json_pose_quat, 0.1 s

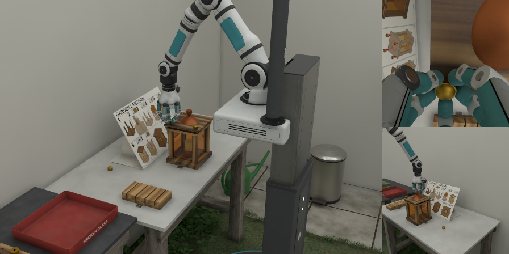R 507 -59 225, 0 0 -100, -64 77 0, 21, tips 0 -18 147, 18 -6 147, 12 15 148, -11 15 147, -18 -6 147. Base. Camera -486 1676 1073, 41 -81 -41, -89 -45 -1
{"arm": {"position": [0.507, -0.059, 0.225], "rotation": [0.001, 0.342, -0.940, -0.001], "gripper": 0.021, "thumb": [0.000, -0.018, 0.147], "index": [0.018, -0.006, 0.147], "middle": [0.012, 0.015, 0.148], "ring": [-0.011, 0.015, 0.147], "little": [-0.018, -0.006, 0.147]}, "base": [0.000, 0.000, 0.000]}

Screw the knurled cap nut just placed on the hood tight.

{"arm": {"position": [0.507, -0.059, 0.224], "rotation": [0.001, 0.117, -0.993, -0.001], "gripper": 0.005, "thumb": [0.000, -0.009, 0.142], "index": [0.007, -0.002, 0.140], "middle": [0.003, 0.005, 0.140], "ring": [-0.004, 0.006, 0.140], "little": [-0.006, -0.003, 0.140]}}
